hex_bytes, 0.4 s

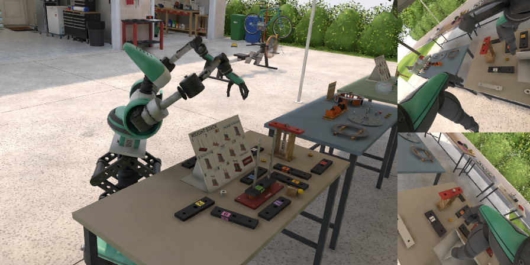R 240 547 1962, 1 100 3, 96 -1 -27, 76, tips 15 1 124, 21 92 126, 4 92 126, -12 92 122, -27 92 108. L 106 491 2166, 0 100 0, -100 0 -9, 96, tips 15 12 123, 21 -106 124, 4 -106 125, -13 -107 122, -28 -104 102. Base. Camera 907, 2 37 93, 100 -5 0

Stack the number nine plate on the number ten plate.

8028058038008008003548008008008008008008008008008008008008008008008007FC8028008008000008008008008008008008008008008008008008008008006D9827799
